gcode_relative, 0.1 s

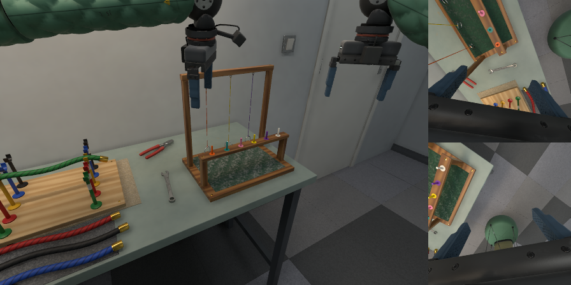R 777 -147 327, 0 0 -100, 0 -100 0, 110. L 670 226 326, 13 6 -99, -99 -7 -13, 110. Camera 149 29 490, 83 26 -49, 30 -95 0

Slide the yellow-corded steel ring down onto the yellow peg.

T1 G91 G1 X0.0 Y0.1 Z0.0
T2 G91 G1 X6.8 Y-9.0 Z-7.5 A-0.5 B-1.8 C8.2 S110.0
